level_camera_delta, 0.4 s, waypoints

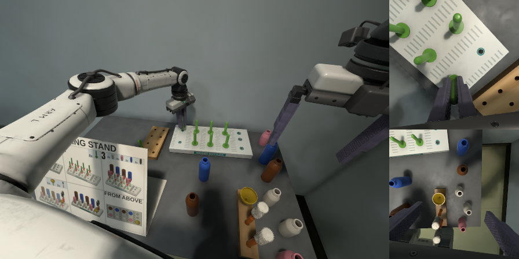R 251 245 196, 0 100 0, 94 0 -35, 128. L -64 485 534, 0 100 0, -69 0 -73, 12. Base. Head 20 44. Camera 557, 0 70 72, 100 0 0

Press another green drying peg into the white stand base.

L499515500500500500488 E500500
